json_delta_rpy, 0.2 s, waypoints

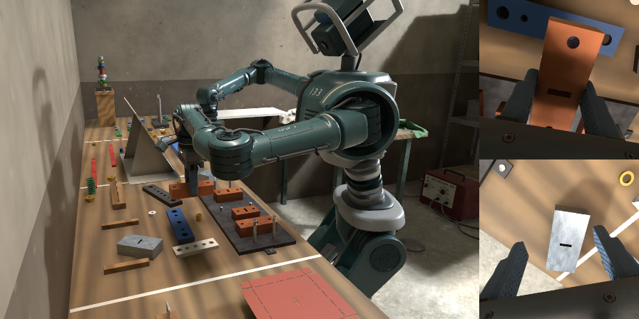R 448 -228 966, 0 -1 -100, 98 -19 0, 71. L 459 90 958, 0 0 -100, 40 -92 0, 44. Base. Camera 287 1046 1344, 4 -95 -30, -100 -4 1

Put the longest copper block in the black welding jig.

{"right": {"position": {"x": 21.8, "y": -51.8, "z": -2.0}, "rotation": {"roll": -0.4, "pitch": -0.3, "yaw": 9.5}}, "left": {"position": {"x": -33.9, "y": -17.8, "z": 1.0}, "rotation": {"roll": -0.1, "pitch": 0.0, "yaw": 0.0}, "grip": 0.31}, "base": {"forward": 0.0, "left": -0.2, "turn_left": 0.0}}
